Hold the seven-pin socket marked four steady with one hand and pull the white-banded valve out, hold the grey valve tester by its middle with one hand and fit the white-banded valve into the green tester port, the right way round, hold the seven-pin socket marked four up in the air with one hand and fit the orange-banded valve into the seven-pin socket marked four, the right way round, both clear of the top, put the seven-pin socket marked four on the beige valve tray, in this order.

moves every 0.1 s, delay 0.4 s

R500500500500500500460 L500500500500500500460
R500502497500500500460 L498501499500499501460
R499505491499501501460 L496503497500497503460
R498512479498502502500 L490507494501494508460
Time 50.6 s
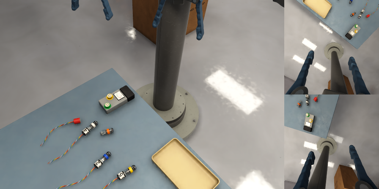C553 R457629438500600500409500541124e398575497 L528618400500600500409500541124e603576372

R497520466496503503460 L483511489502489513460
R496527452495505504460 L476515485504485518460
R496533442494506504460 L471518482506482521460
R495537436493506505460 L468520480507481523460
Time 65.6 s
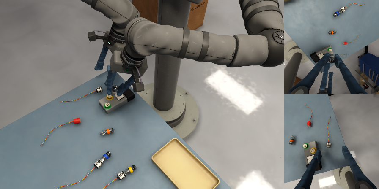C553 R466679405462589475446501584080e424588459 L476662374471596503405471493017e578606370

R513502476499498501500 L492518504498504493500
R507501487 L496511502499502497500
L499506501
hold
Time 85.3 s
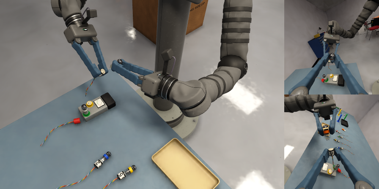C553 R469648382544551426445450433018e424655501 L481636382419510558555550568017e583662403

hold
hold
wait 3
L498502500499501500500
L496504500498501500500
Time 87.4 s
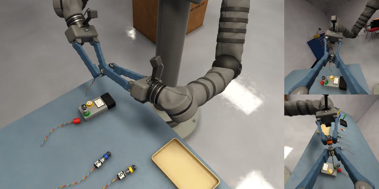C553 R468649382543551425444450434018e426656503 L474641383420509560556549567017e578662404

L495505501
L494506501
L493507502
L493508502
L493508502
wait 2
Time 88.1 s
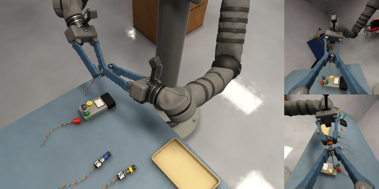C553 R467649382543551425444450434018e425656503 L473641383420509560556549567017e577662404

hold
L495506501
hold
hold
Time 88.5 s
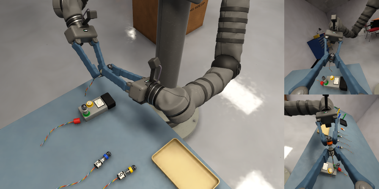C553 R467649382543551425444450434018e425656503 L473642383420509560556549567017e577662404

L497504501
L499502501
L502499501
L505496501
L506495500
L506494500
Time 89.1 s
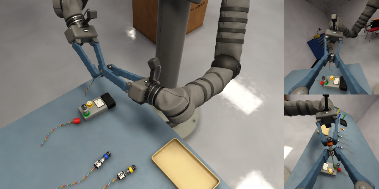C553 R468649382543551425444450434018e425656503 L473642383420509560556549567017e577662404

hold
hold
hold
hold
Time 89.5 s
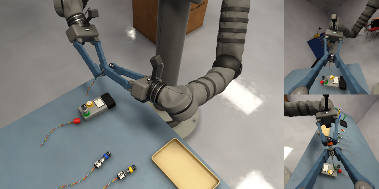C553 R469648382544550425444450434018e426656502 L475641383420510559556549567017e578662404

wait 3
R498502500500501500522
hold
hold
R499500500500500500500
R500500500
hold
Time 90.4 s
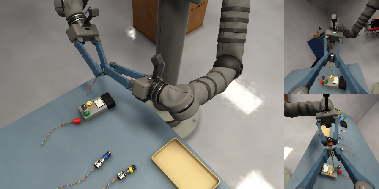C553 R470647382544550425444450434020e426656502 L475640383420510559556549567017e579662404

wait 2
R498498503 L501501499496500501500e499500500
R496496507 L502503498490501504500e501498498
R491492516 L505506495478502507500e507494492
R486489525 L509510490468504511500
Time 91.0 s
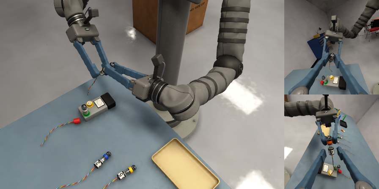C553 R469648382544550425444450434040e426657502 L475640383420510559556549567017e579662404

R481489535 L516515483459506514500
R478491540 L523519476453509515500
R479495538 L531521468450511515500
R483497531 L537522462449513515500e534473477
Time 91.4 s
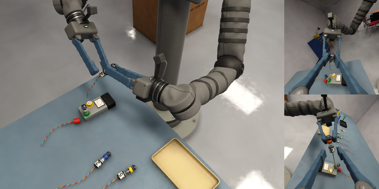C553 R468646385544550425444450434040e425656504 L476641382420515558554561558017e580662403

R490500520 L543524455450516515500e534470478
R495500510 L547525451451518514500e533468479
L551526447451520513500e532465479
L553526445452521511500e529464481
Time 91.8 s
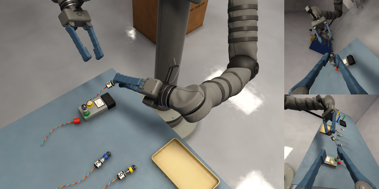C553 R460643399544549425444450434040e419655518 L486648372422533553542591505017e592653394

L554526444454523510500e525464482
L555525443455525509500e519464483
L555525442456527508500
L555525443456528507500
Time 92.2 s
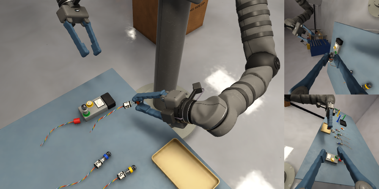C553 R459643401544549425444450434040e418655521 L499656358426547547525585454017e600645389

L553526445457530506500
L551527448459530505500
L543528456465527503500
L533528466473522502500
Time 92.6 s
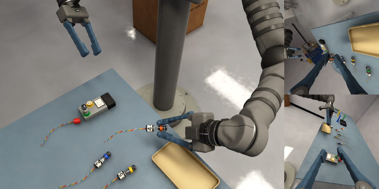C553 R459643401544550425444450434040e418654521 L517664339432562540498553415017e607634383

L520526479482515501500
L510522489
L503514496
L501507499
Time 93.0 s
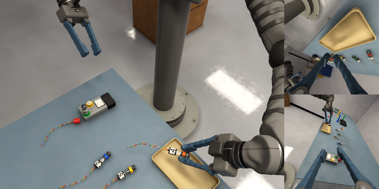C553 R459643401544550425444450434040e418654521 L533673322439573530467511406017e607624379

hold
hold
hold
L500504500
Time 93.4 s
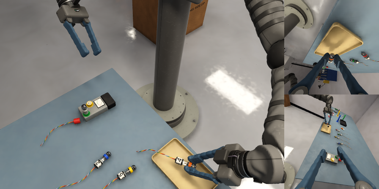C553 R459643401544550425444450434040e418654521 L537680318442576528457500410017e605624378

L500509500
L499517500499501500500
L499521499
L499522499
L500520500
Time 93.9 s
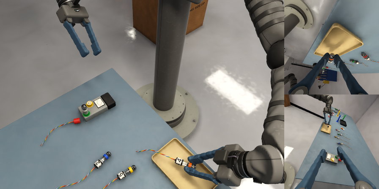C553 R459643401544550425444450434040e418654521 L537681319442576528457500410017e605624378

L500514500
L500509500500500499516
hold
hold
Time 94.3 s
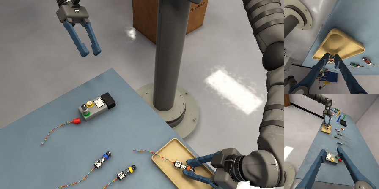C553 R459643401544550425444450434040e418654521 L537688318442577528457500410017e602626378

hold
hold
hold
L500495500
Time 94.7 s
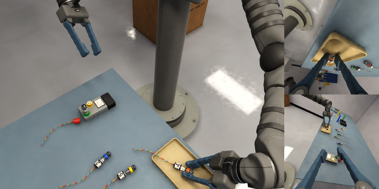C553 R459643401544550425444450434040e418654521 L537690318443577528457500410033e601627378

L501488500
L504473498
L507459497e514488498
L512446494
L515441493
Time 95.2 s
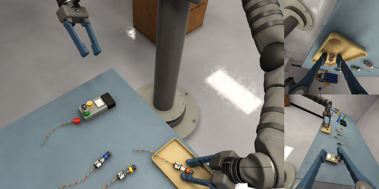C553 R459643401544550425444450434040e418654521 L537689318443577528457500410033e602626378

L515447493
L513459494
L508476497
hold
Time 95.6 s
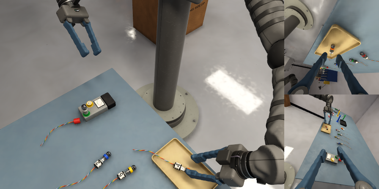C553 R459643401544550425444450434040e418654521 L539676317443577527457500410033e605623378

hold
hold
hold
hold
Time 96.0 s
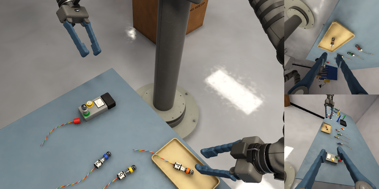C553 R459643401544550425444450434040e418654521 L543663315443577527457500410033e608616376

hold
hold
hold
hold
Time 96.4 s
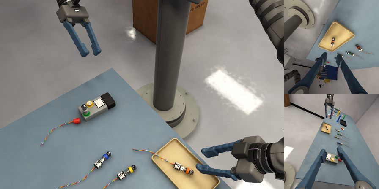C553 R459643401544550425444450434040e418654521 L543663315443577528457500410033e608615376

hold
hold
hold
hold
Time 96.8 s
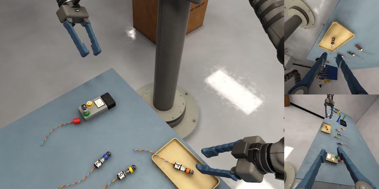C553 R459643401544550425444450434040e418654521 L543663315443577528457500410033e608615376

done
